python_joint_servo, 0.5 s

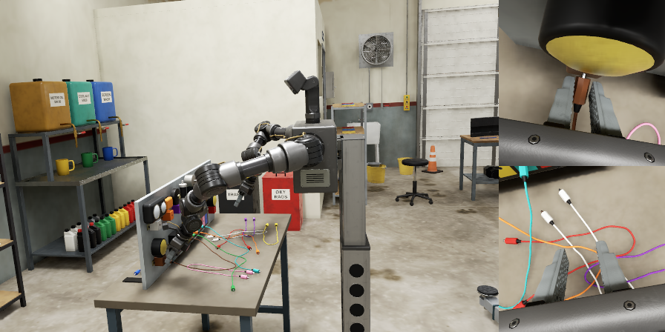R joints 94 52 -123 131 -55 -46 -20, 467 -320 985, 50 -1 -87, 0 -100 0, 33. L joints 81 26 -120 81 -33 -29 -44, 667 225 888, 55 -3 -84, -6 -100 0, 18. Torso joints 854. Base. Camera 22 1906 1584, 16 -97 -17, -99 -15 -5
right.servo_j([1.644, 0.900, -2.148, 2.291, -0.957, -0.800, -0.353])
right.gripper.move(0.033)
left.servo_j([1.407, 0.459, -2.088, 1.415, -0.577, -0.507, -0.765])
left.gripper.move(0.018)
torso.move(0.854)
base.move(0.000, 0.000, 0.000)

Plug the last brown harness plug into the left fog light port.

right.servo_j([1.644, 0.901, -2.148, 2.290, -0.956, -0.800, -0.354])
left.servo_j([1.402, 0.490, -2.100, 1.479, -0.511, -0.590, -0.782])
